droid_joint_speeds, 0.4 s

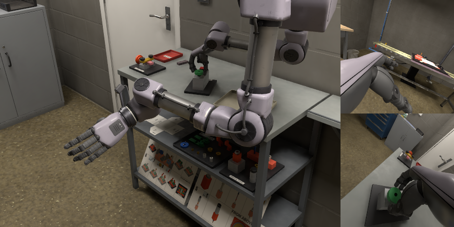R joints -5 13 101 -1 -62 23, 453 -376 101, -2 -1 -100, 95 -31 -1, 49, tips 15 15 125, 23 79 125, 5 78 125, -11 40 66, -27 38 59. L joints -6 9 107 126 66 -47, 492 391 176, 81 27 -51, 24 -96 -12, 96, tips 15 12 123, 26 -105 124, 5 -106 125, -16 -106 122, -40 -102 103. Torso joints 647. Base. Camera -154 1020 734, 42 -76 -49, -89 -46 -4

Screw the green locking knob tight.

[0.17, 0.62, -0.17, 1.96, -0.16, -2.29, 0.49, 0.000, 0.000, 0.000, 0.000, 0.000, 0.000, 0.000, 0.000, 0.000, 0.000, 0.000, 0.000, 0.000, 0.000, 0.000, 0.00, 0.00, 0.00, 0.00, 0.00, 0.00, 0.00, 0.000, 0.000, 0.000, 0.000, 0.000, 0.000, 0.000, 0.000, 0.000, 0.000, 0.000, 0.000, 0.000, 0.000, 0.000, 0.000, 0.000, 0.000, 0.000]
